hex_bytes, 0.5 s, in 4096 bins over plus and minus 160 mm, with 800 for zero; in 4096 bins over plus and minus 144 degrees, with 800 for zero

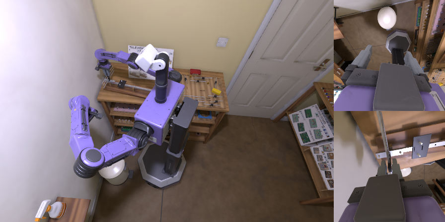R -457 1073 1084, 0 100 0, 98 0 -21, 18. L -395 911 495, 0 100 0, 41 0 91, 94. Base. Camera 1233, 5 83 55, 100 -6 0

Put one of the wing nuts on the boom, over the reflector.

9C3C3263A800800800CDF800800800800800800000800800800
